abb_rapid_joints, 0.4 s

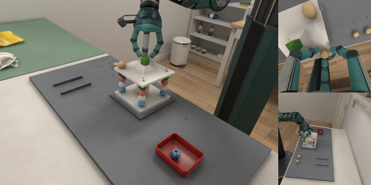R joints -20 6 102 35 -89 121, 399 183 155, 0 -1 -100, -8 -100 1, 33, tips 0 -25 152, 21 12 152, -22 13 152. Torso joints 836. Base. Camera 425 835 429, -1 -83 -56, -100 -2 5
MoveAbsJ [-20.1,6.5,102.1,35.3,-89.3,120.6], vmax, fine, tool0;
g_MoveTo 33.2;
Set_thumb [0.0,-24.7,152.1];
Set_index [21.5,12.4,151.9];
Set_middle [-21.8,12.6,152.3];
Set_torso [836.3];
Set_base [0.0,0.0,0.0];

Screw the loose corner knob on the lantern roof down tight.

MoveAbsJ [-19.1,14.2,91.6,41.8,-111.3,89.2], vmax, fine, tool0;
g_MoveTo 8.9;
Set_thumb [0.0,-18.4,152.3];
Set_index [15.5,8.5,151.5];
Set_middle [-14.8,8.6,151.6];
Set_base [0.1,0.0,0.0];
